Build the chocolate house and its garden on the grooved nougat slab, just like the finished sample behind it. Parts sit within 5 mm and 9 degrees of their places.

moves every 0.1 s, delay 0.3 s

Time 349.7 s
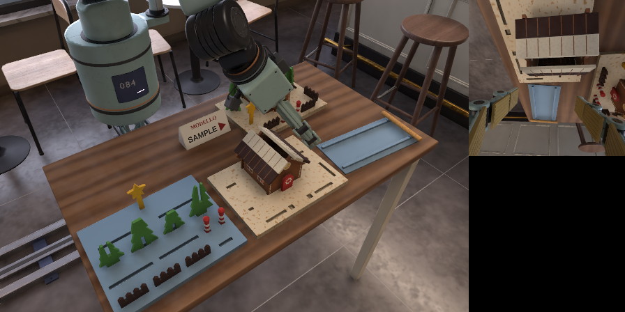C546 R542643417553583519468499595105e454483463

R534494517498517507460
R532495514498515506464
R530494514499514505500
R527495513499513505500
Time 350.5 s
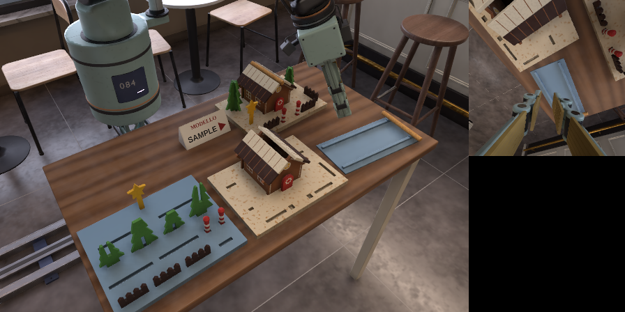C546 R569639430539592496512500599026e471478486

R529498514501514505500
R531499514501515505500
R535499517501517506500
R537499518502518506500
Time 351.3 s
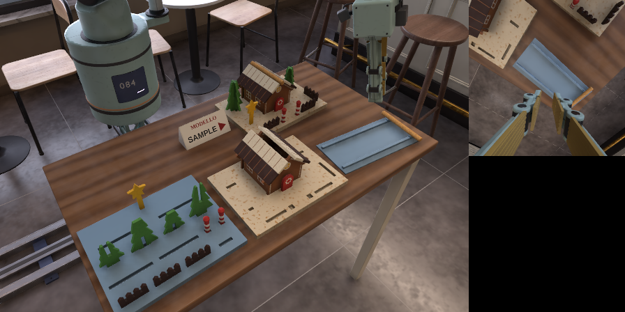C546 R595637442519598488552500585026e493489498

R538517519505519505500
R537523518506518504500
R536533517506517503500
R533541516506516502500
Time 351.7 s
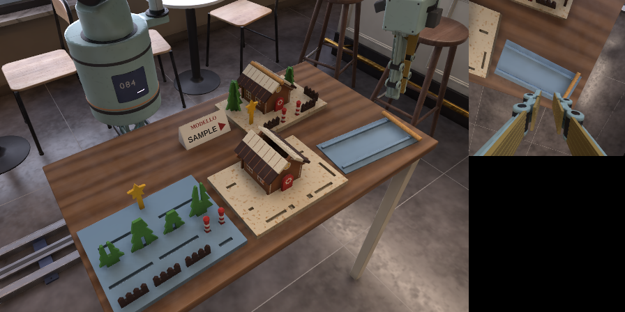C546 R611641449506599492574501568026e509505499

R524545512504512501500
R514542507503508500500
R506532504
R503524501501502498500
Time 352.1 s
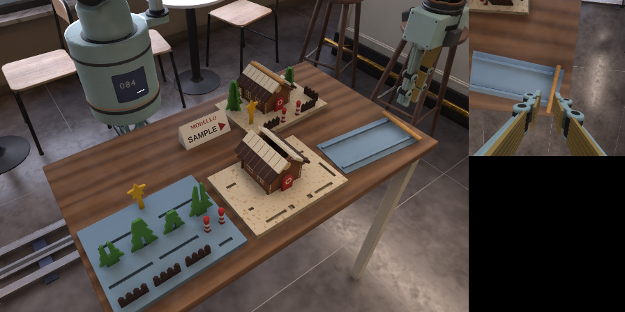C546 R624656455499600498587502550026e523527498

R501515501
R501508500
R500503500
R500500500
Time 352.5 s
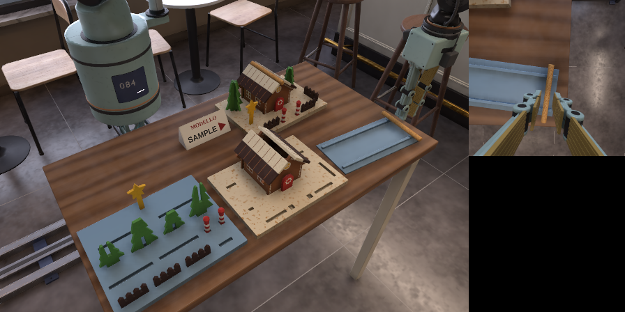C546 R626667456499600499589501546026e527534497

hold
hold
R500502500
R500505500
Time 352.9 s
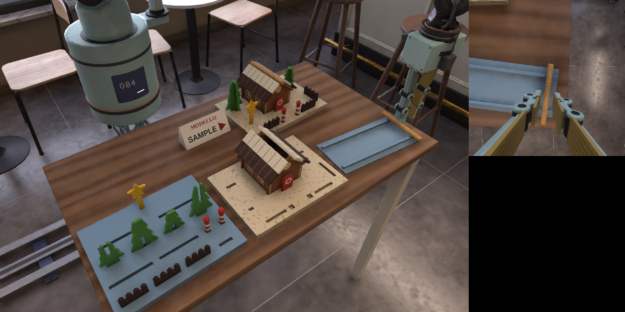C546 R626668456500600499589500546026e527534497

R500511500501499500500
R500514500
R500515500
R500512501
R500509500
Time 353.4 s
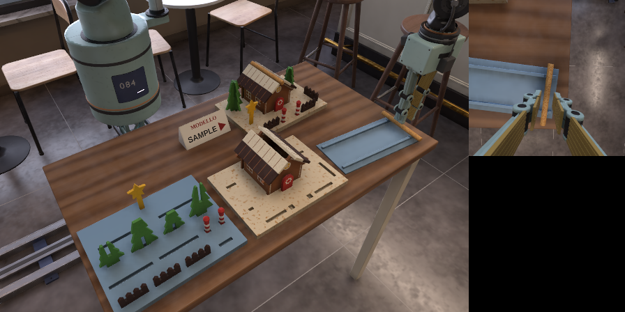C546 R626670456500600500588500547026e527536496

R500506500
R500503500
hold
R500501500
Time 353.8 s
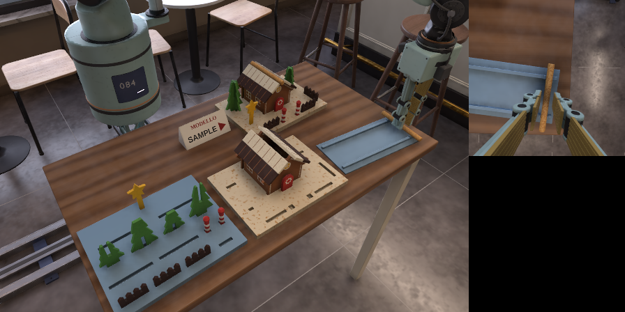C546 R626675456500600500588500547026e528538496

R500501500500500500487
R500500500
hold
hold
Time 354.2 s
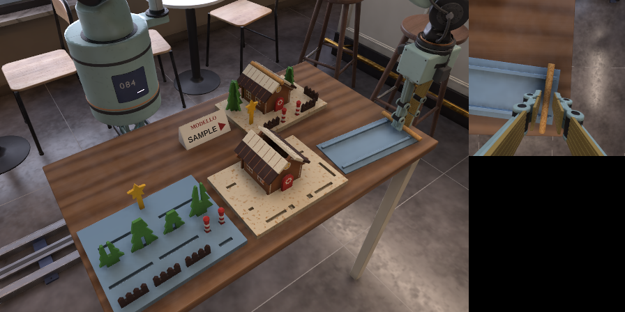C546 R626676456500600500588500547026e528538496

hold
hold
hold
hold
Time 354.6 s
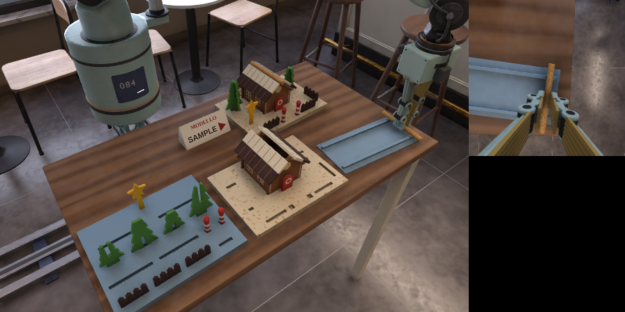C546 R626676456500600500588500547013e528538496

R500497500
R500492500
R500483500
R500476500
R500467500
R499461500
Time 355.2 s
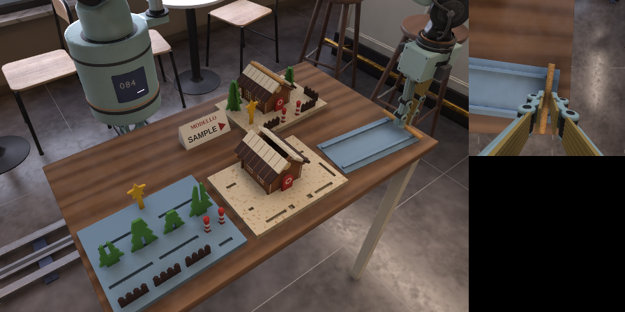C546 R626672456500600500588500547013e528536496

R498461499
R494469497
R484478492
R472483487
